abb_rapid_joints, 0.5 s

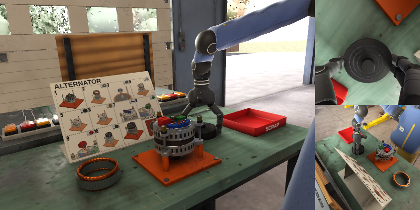R joints 132 28 -121 115 -67 29 127, 679 -108 851, 0 0 -100, 70 71 0, 117, tips 0 -70 177, 15 69 178, -15 70 178. Torso joints 398. Base. Camera -76 459 1207, 87 -42 -26, -45 -89 -6
MoveAbsJ [131.6,28.3,-120.7,114.5,-66.8,28.7,126.9], vmax, fine, tool0;
g_MoveTo 117.0;
Set_thumb [0.0,-70.0,176.6];
Set_index [15.2,69.0,178.1];
Set_middle [-15.2,69.9,177.8];
Set_torso [397.9];
Set_base [0.0,0.0,0.0];

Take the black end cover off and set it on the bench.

MoveAbsJ [131.4,28.4,-120.7,114.7,-66.7,28.5,127.0], vmax, fine, tool0;
g_MoveTo 152.3;
Set_thumb [0.0,-89.8,177.1];
Set_index [15.2,89.9,178.2];
Set_middle [-15.2,89.8,178.0];
